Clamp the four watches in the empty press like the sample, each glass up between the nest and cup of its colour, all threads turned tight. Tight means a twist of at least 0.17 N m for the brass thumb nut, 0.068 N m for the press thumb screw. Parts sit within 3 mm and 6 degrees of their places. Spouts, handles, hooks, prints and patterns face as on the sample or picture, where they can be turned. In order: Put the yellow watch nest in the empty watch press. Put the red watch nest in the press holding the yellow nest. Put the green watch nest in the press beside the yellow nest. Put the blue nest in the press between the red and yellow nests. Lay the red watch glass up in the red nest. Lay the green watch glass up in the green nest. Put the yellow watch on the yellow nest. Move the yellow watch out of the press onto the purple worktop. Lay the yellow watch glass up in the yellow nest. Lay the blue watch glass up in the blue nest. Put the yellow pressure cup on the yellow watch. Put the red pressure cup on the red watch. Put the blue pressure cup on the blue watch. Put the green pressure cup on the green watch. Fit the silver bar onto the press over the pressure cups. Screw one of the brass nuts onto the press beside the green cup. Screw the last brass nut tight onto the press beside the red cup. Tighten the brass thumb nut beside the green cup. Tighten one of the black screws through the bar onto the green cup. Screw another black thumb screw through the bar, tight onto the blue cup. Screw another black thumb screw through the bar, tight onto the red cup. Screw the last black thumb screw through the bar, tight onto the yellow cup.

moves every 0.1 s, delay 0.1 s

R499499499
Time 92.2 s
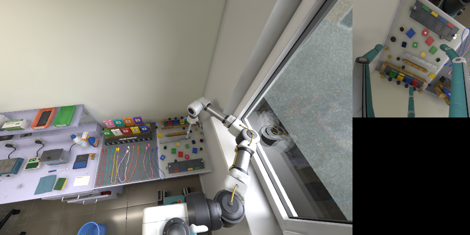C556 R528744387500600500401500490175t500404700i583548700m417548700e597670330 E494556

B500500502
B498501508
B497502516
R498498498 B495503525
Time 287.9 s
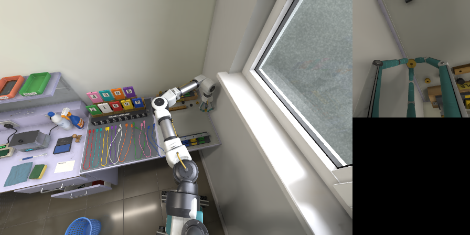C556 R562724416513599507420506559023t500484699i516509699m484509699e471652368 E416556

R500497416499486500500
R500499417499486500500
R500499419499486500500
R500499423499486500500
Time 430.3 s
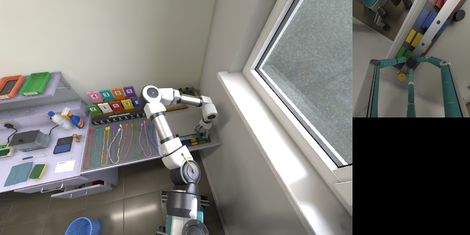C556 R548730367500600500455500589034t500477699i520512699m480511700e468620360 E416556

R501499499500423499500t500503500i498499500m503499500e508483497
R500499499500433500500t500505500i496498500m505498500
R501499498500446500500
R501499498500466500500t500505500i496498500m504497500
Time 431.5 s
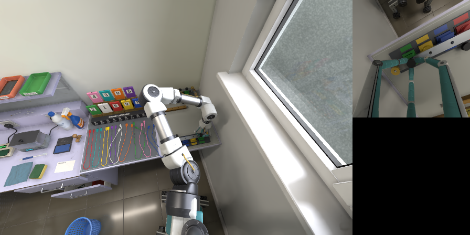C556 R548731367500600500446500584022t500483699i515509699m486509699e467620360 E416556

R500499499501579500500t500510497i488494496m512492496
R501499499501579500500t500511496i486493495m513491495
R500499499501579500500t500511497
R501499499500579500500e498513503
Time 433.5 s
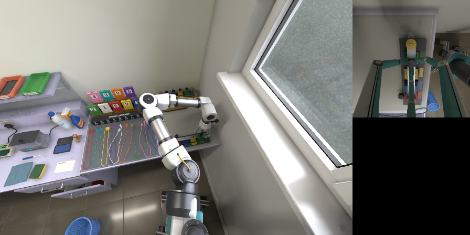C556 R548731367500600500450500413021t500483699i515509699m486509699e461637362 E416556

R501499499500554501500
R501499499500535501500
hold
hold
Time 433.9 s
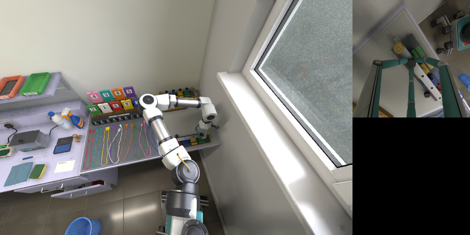C556 R548731367500600500416500446021t500483699i515509699m486509699e461638362 E416556

hold
hold
hold
R501498499500499500500t500508498i489494497m509493497
R501498499500497500500t500503499i496498499m503498499
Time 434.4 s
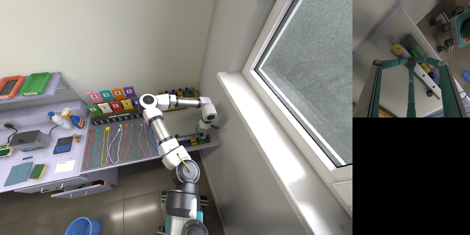C556 R548731367500600500415500447021t500483699i515509699m486509699e461638362 E416556

R501498499500487500500t500499500i501500500m499500500
R500498499500475500500t500499500i501500500m499501500
R500498499500457500500t500498500i502501500m499501500
R500499499500441500500t500498500i502501500m499501500
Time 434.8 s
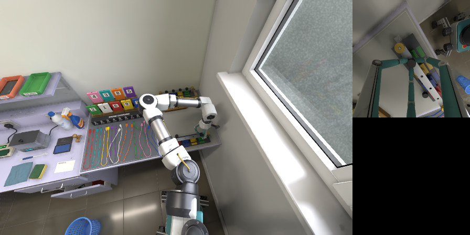C556 R548731367500600500429500430026t500481699i517510700m484510700e461637362 E416556

R501499499500430500500t500496500i503502500m497502500
R501499499500424500500t500497500i502501500m497502500
R501499499500422500500m497501500e502492500
R501499499501421500500t500499500i501500500
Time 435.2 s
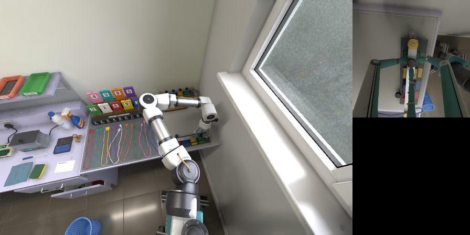C556 R548731367500600500498500400032t500477699i520512700m481512700e461636362 E416556

R501499499500421500500m499500500
R501499498500421500500
R501499498500421500500
R501499499500421500500e505491500
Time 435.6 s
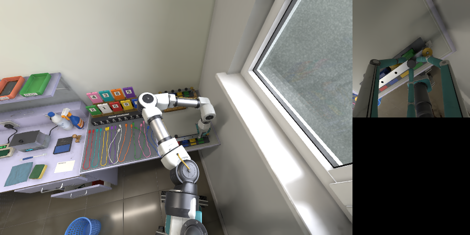C556 R546732367500600500574500432034t500477699i520512700m480512700e461634362 E416556

R501499499500421500500
R501499499500421500500
R501498499500421500500
R501499499500421500500
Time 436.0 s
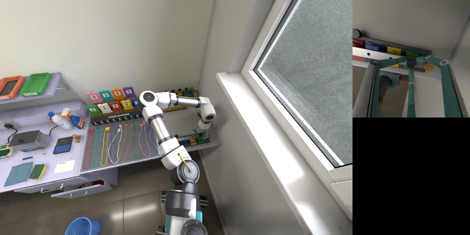C556 R547732367500600500599500511034t500477699i520512700m480512700e462631362 E416556

R501499499500421500500
R501499499500421500500e506488499
R501499498500421500500
R501499498500421500500
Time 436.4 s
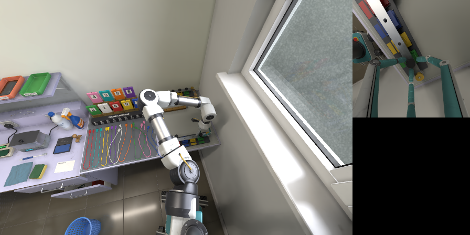C556 R547731367500600500558500582034t500477699i520512700m480512700e464626361 E416556

R501498499500422500500
R501499499500421500500
R500499499500421500500
R501499499500421500500
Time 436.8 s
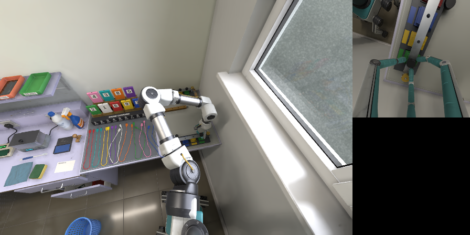C556 R548731367500600500477500597034t500477699i520512700m480512700e466622361 E416556

R500499499500421500500e508485498
R501499499500423499500t500502500i497498500m503498500
R501499499500433500500t500504500i495497500m505497500
R501499498500447500500t500504500
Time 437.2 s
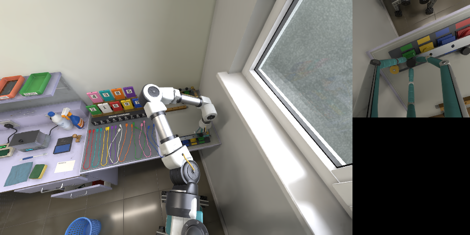C556 R547731367500600500413500549029t500479699i518510700m482510700e468617360 E416556

R501499498500466500500t500504500i495497500m505497500
R501499499500485500500t500505500i495497500m505497500
R501499499500506500500t500501500i497498499m503499499
R501499499500524500500t500505498i492495496m508495496
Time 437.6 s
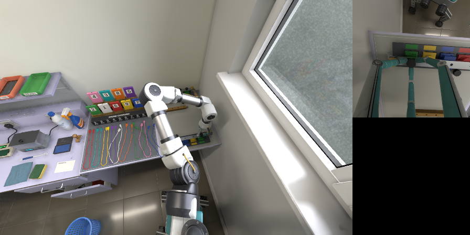C556 R548731367500600500403500525023t500481700i515509701m485509700e469616359 E416556

R501499499500544500500t500509496i487492494m513492494
R501499499500560500500t500511496i485492494m514491494
R501499498500571500500
R501498499500576500500
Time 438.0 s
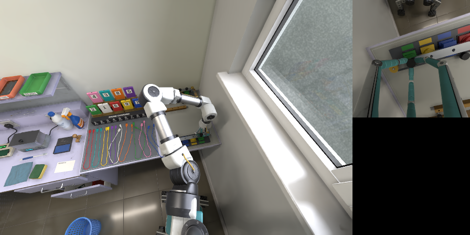C556 R548731367500600500431500572021t500482699i515508699m486508699e467620360 E416556

R501498499500578500500
R501498499500579500500e496514503
R501498498501579500500
R500498498501579500500
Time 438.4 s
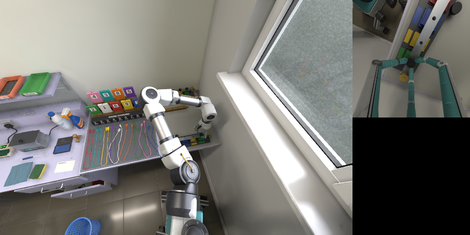C556 R548731367500600500508500600021t500482699i515508699m486508699e465624361 E416556

R500499498501579500500
R500499499500579501500
R500498499500579501500
R501498499500579501500
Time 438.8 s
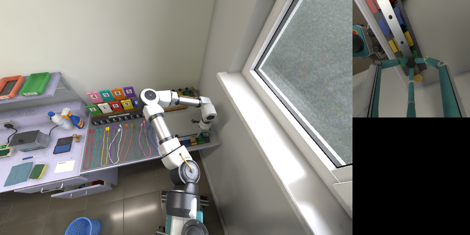C556 R548731367500600500580500560021t500483699i514509699m485509699e464628361 E416556

R500498499500579500500
R500499499500579500500
R500499499501579500500
R500498499501579500500e499508501
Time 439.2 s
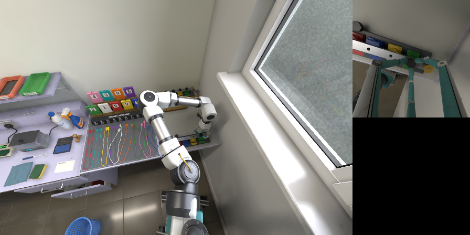C556 R548731367500600500598500480021t500483698i514509699m485509699e462632362 E416556

R501498499501579500500
R501498499500579500500
R501498499500579500500
R500498500500579500500
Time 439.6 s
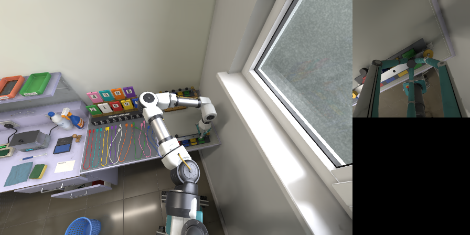C556 R547731367500600500550500413021t500483698i514509699m486509699e462634362 E416556

R501498499501579500500
R501498499501579500500
R501498499501579500500
R501498500500577500500
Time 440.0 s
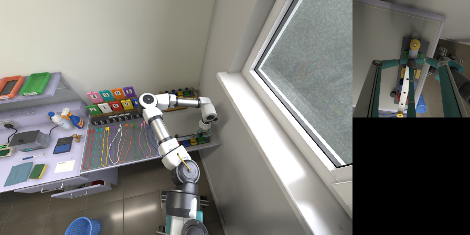C556 R547732367500600500468500405021t500483698i515509699m486509699e461637362 E416556

R501498500500567500500t500508498m514490495
R501498499500554500500
R501498499501535500500
hold
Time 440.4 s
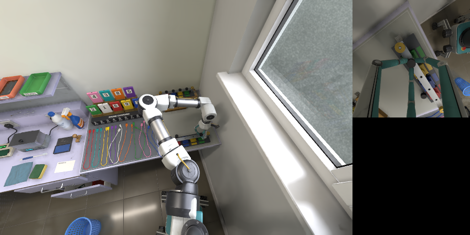C556 R547732367500600500418500443021t500482699i515509699m486509699e461639362 E416556

hold
hold
hold
hold
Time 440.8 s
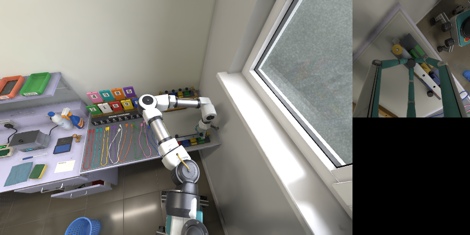C556 R548732367500600500414500449022t500482699i515509699m486508699e461639362 E416556

Rt500507498i489495496m510492496
Rt500502499i496498499m503497499
Rt500499500i501500500m499500500
Rt500498500i501500500m499501500
Rt500498500i501501500m499501500
Rt500497500i502501500m498501500
Ri503501500m497501500
hold
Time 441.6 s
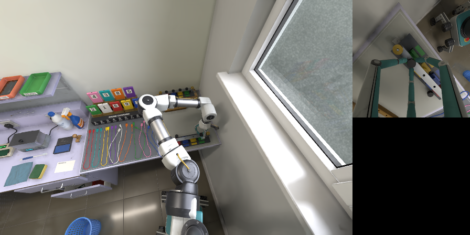C556 R548731367500600500414501449028t500479699i518511700m483510700e461639362 E416556

Ri502501500m497501500
Rt500499501
R501499499500498501500
R501499499500488501500
R501499499500475500500
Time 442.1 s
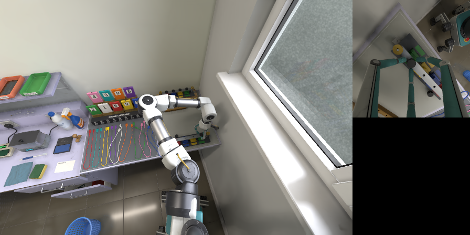C556 R548731367500600500415500448034t500477700i520512700m480512700e461639362 E416556

R501499499500455500500e501494500
R500498499500439500500
R500498498500428500500
R501499499500423500500t500499500
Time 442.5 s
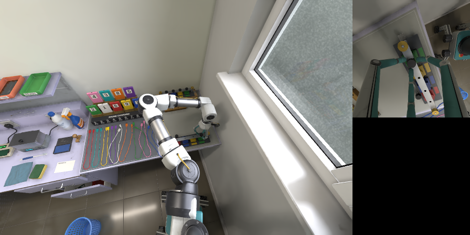C556 R547731367500600500448500415034t500477700i520512700m480512700e461637362 E416556

R501499499500421500500
R501499499500420500500
R501499499500420500500
R501499498500420500500
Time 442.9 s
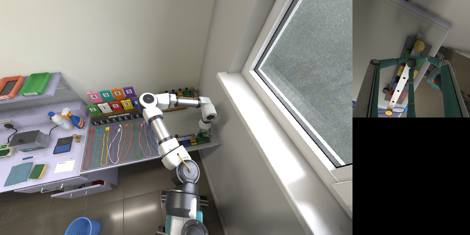C556 R547731367500600500530500404034t500476700i520512700m480512700e462635362 E416556

R501499499500420500500e502489499
R501499498500420500500
R501499499500419500500
R501498499501421500500
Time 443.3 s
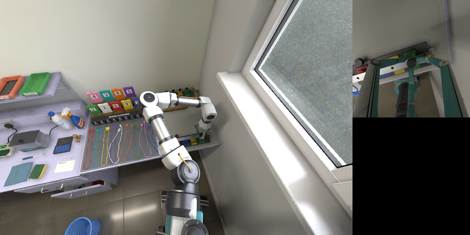C556 R548731367500600500592500460034t500476700i520512700m480512700e463631362 E416556

R501499499500431500500
R500499499500445500500t500504500i497498500m503498500
R501499499500465500500t500506500i495497500m505497500
Rt500506500i495497500m505497500
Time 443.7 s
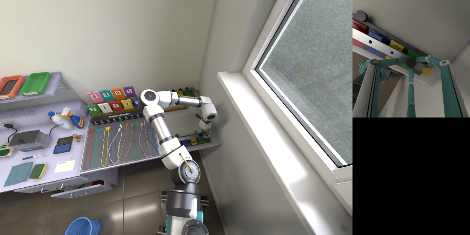C556 R548731367500600500595500530031t500478700i519511700m481511700e464628361 E416556

Rt500506500i495497500m505497500
Rt500501500i495497500m501500500
Rt500505498i494497498m507497498
Rt500513495i485492493m516491493
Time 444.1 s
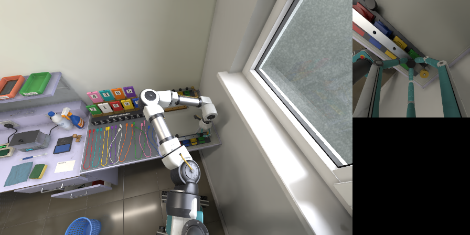C556 R548731367500600500592500540021t500483699i514508699m484508700e464628361 E416556

Rt500515494i482490492m520489492
Rt500514495i483490493m519490493
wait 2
R501498499500511500500
R501498499500525500500
R501498499500545500500
R501498499500561500500
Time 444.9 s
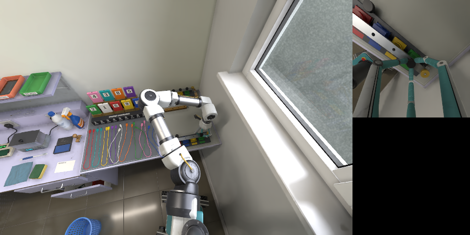C556 R548731367500600500596500527021t500483699i514508699m485509700e464629361 E416556

R501498499500571500500
R501498498501574500500
R501498498501566500500t500515495i480490492m520488492
R501498498501554500500t500517494i477489490m523486490
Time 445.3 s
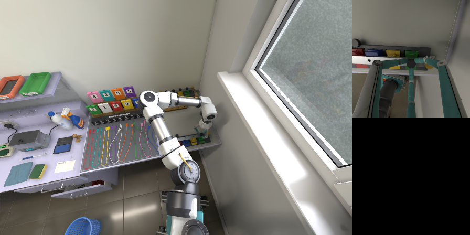C556 R548731367500600500589500455021t500483699i514508699m485509700e463632362 E416556

R500498499500535501500t500519494i475487489m525485489
Rt500513496i482491493m518489493
hold
Rt500512496
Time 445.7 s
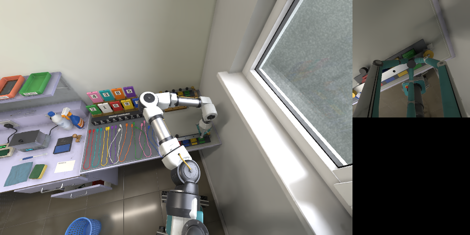C556 R548731367500600500566500425021t500484699i514508699m485509700e463633362 E416556

Rt500514496i479489492m520487492
Rt500516495i477488490m523486490
R501498498500503500500t500518494i474486489m525485489
R501498498500519500500
R501498498500535500500e500502501
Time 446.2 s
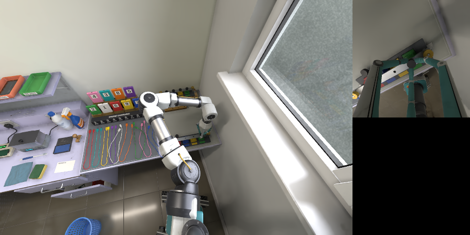C556 R548731367500600500564500423020t500484699i514508699m485509699e462634362 E416556

R500498498500534500500t500512497i482491493m518489493
R500498498501523500500
Rt500514495i479490491m520487491
R500498499t500517494i476489490m522486490
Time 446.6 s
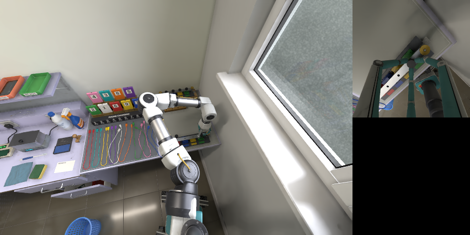C556 R547732367500600500537500407021t500484699i515508699m485509699e461635362 E416556

R500498499500501500500t500518493i474487489m525485489
hold
hold
R500498499500519500500
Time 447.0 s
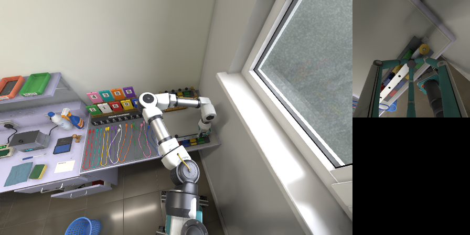C556 R547732367500600500535500406020t500484699i514508699m485509699e461635362 E416556

R500498498500535500500
R500498498500535500500
R500498498500523501500
hold
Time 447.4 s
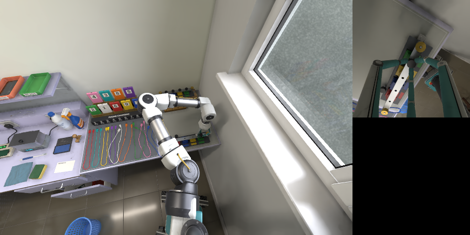C556 R547732367501600500507500400020t500484699i515508699m485509699e461636362 E416556

hold
R500497499
hold
R500498499500503500500
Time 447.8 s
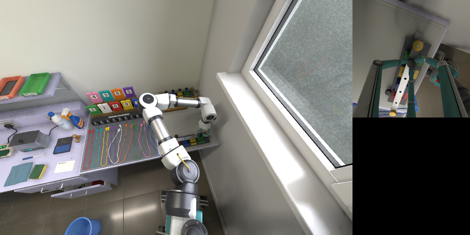C556 R547732367500600500501500400020t500484699i515508699m485509699e461636362 E416556

R500497499501519500500
R500497499501535500500
R500497499501534500500
Rt500517494i473488489
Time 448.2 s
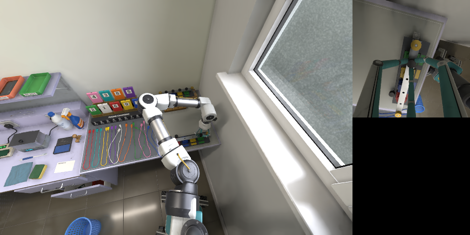C556 R547732367500600500480500402020t500484699i515508699m485509699e461637362 E416556

R500497499500510500500
hold
hold
hold
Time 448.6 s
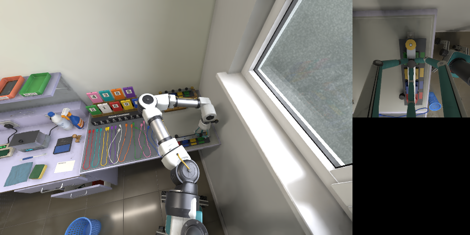C556 R547732367500600500467500406020t500484699i514508699m485509699e460637362 E416556

R500497499500519500500
R500497499500535500500
R500497499500535500500
hold
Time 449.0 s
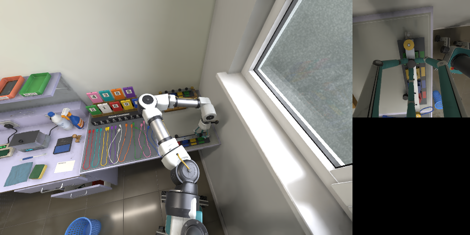C556 R547732367500600500448500415020t500484699i514508699m485508699e460638362 E416556

R500497499501510501500
hold
hold
R500497499500500500500
